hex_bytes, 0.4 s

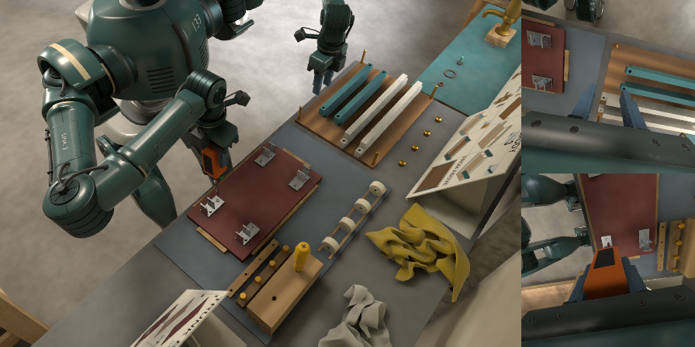R -88 730 576, 1 100 1, 80 0 -61, 42. L 189 768 863, -1 100 -1, 65 2 76, 40. Base. Camera 963, 2 81 59, 100 -2 0

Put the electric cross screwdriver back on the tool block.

5E2C6D71A7E3804831BA1800800800800800800A37800800800
